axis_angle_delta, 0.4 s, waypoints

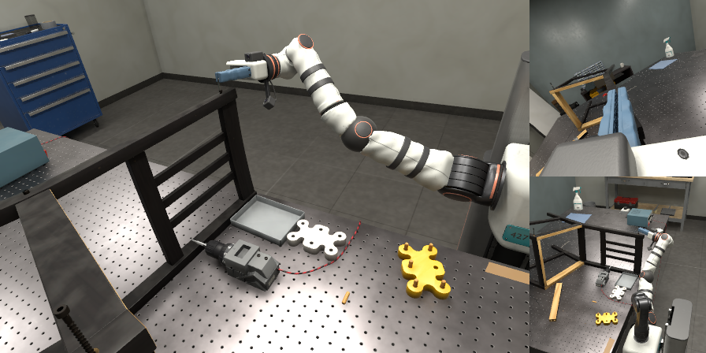R 241 -705 364, 93 -35 11, -33 -93 -15, 3. Camera 876 -182 627, -68 -47 -56, -51 86 -10

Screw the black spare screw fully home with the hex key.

position: 0.0 0.1 -0.3; rotation: 0.07 0.29 -0.95 2.4; gripper: 0.0
